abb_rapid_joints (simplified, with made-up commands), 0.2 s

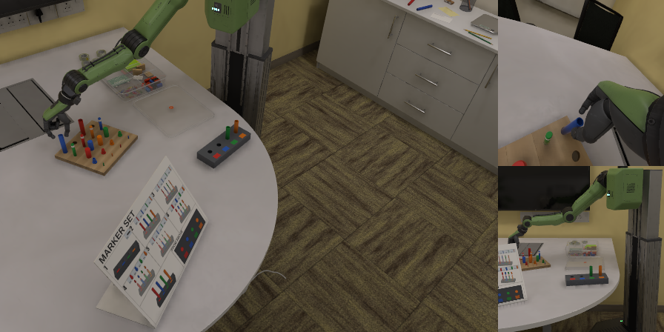R joints 39 20 47 -55 46, 665 -406 96, 11 15 -98, 63 -77 -5, 18, tips 15 24 124, 15 70 125, 6 43 75, -10 40 66. Torso joints 764. Base. Camera 1591 669 1247, -68 -23 -70, -39 92 8
MoveAbsJ [39.1,20.4,46.8,-55.4,45.9], v10, fine, tool0;
g_MoveTo 17.9;
Set_thumb [15.1,23.8,124.1];
Set_index [15.3,70.1,124.9];
Set_middle [6.4,43.3,74.5];
Set_ring [-10.2,40.4,66.3];
Set_torso [763.7];
Set_base [0.0,0.0,0.0];

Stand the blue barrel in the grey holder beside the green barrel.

MoveAbsJ [39.6,20.1,44.2,-52.9,45.0], v60, fine, tool0;
g_MoveTo 18.2;
Set_thumb [15.3,23.4,124.2];
Set_index [15.2,70.1,124.9];
Set_middle [5.5,43.4,74.3];
Set_ring [-10.2,40.4,66.5];
